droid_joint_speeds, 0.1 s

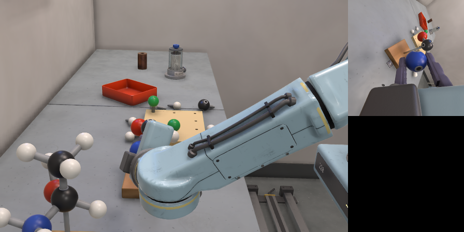R joints -61 67 -48 81 -49 74 31, 619 178 124, 32 -89 -33, -28 -42 86, 38. Torso joints 482. Base. Camera 554 819 475, 0 -93 -37, -100 -1 3

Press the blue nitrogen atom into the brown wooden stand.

[-0.01, 0.16, -0.03, 0.33, -0.26, -0.63, 0.16, 0.99, 0.001, 0.000, 0.000, 0.00]
